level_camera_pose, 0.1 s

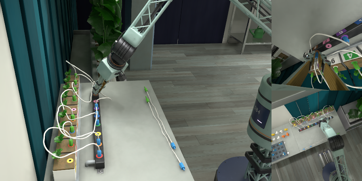R -179 688 1229, -43 82 37, -62 2 -78, 13. Base. Camera 1583, 2 49 87, 100 -4 0
R455672557457582537438502422013 B500500500

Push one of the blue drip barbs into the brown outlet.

R455675557456583535438500422000
